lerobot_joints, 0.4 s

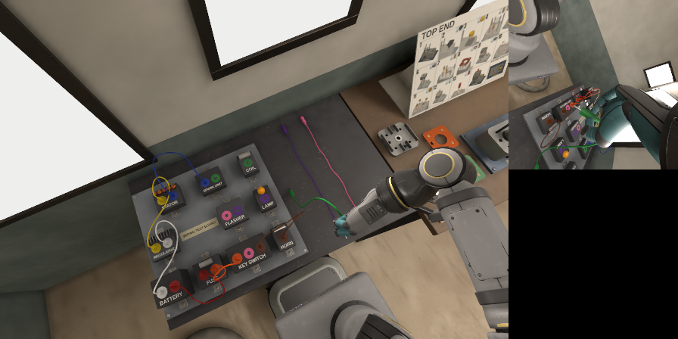R joints 154 21 128 113 28 93 -131, 309 -49 318, 27 16 -95, -20 97 10, 2, tips 15 28 91, 16 48 92, 6 38 54. Torso joints 584. Base. Camera 282 130 901, 35 -11 -93, -45 -89 -6
{"j1.pos": 153.8, "j2.pos": 21.0, "j3.pos": 127.8, "j4.pos": 113.0, "j5.pos": 27.5, "j6.pos": 93.1, "j7.pos": -130.6, "grip.pos": 3, "thumb_x.pos": 14.9, "thumb_y.pos": 27.9, "thumb_z.pos": 90.6, "index_x.pos": 15.7, "index_y.pos": 47.8, "index_z.pos": 91.8, "middle_x.pos": 5.6, "middle_y.pos": 37.7, "middle_z.pos": 53.9, "t1.pos": 584.3, "forward.pos": 0.0, "left.pos": 0.0, "turn_left.pos": 0.0}

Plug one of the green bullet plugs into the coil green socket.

{"j1.pos": 145.6, "j2.pos": 25.2, "j3.pos": 131.3, "j4.pos": 113.3, "j5.pos": 24.4, "j6.pos": 64.8, "j7.pos": -111.6, "grip.pos": 0, "thumb_x.pos": 15.9, "thumb_y.pos": 32.9, "thumb_z.pos": 88.6, "index_x.pos": 16.7, "index_y.pos": 42.3, "index_z.pos": 88.8, "middle_x.pos": 5.6, "middle_y.pos": 37.6, "middle_z.pos": 54.0, "t1.pos": 584.4, "forward.pos": 0.0, "left.pos": 0.0, "turn_left.pos": 0.0}
